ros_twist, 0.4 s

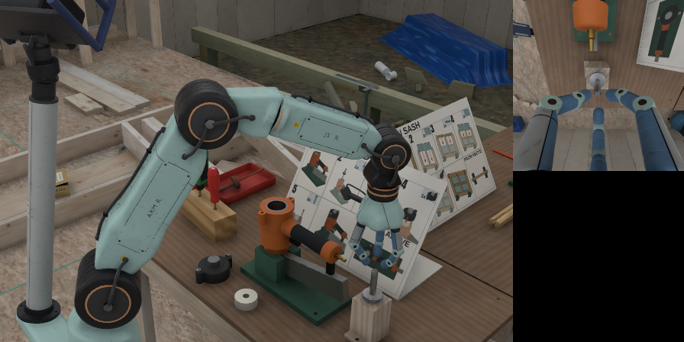R 450 -222 207, 1 0 -100, 90 -44 1, 26, tips 0 -21 147, 18 10 147, -18 11 147. Base. Camera -374 -888 971, 54 70 -48, 79 -61 -1

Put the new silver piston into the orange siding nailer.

twist: {linear: {x: -0.006, y: -0.002, z: -0.088}, angular: {x: 0.00, y: 0.00, z: 0.00}}
gripper: {position: 0.026}
thumb: {thumb_x: 0.000, thumb_y: 0.000, thumb_z: 0.000}
index: {index_x: 0.000, index_y: 0.000, index_z: 0.000}
middle: {middle_x: 0.000, middle_y: 0.000, middle_z: 0.000}
cmd_vel: {linear: {x: 0.000, y: 0.000}, angular: {z: 0.000}}
